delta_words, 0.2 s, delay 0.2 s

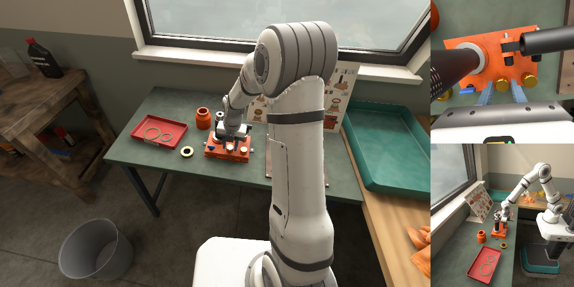R 64 630 530, 0 100 0, 97 0 -24, 38. Base. Camera 684, 0 75 66, 100 0 0

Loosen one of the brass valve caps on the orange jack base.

R right 0 cw 44 B500500500
